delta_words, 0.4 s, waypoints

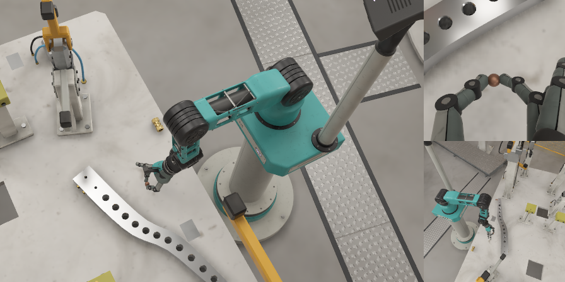R -41 1865 707, -55 82 -14, -32 -6 94, 11, tips 0 -14 121, 19 75 118, 0 12 122, -19 71 120. Camera 1946, 9 90 43, 100 -10 0

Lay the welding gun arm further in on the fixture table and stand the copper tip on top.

R left 145 up 4 away 14 cw 4 close 11t500510496i500500500m500486494r500504497
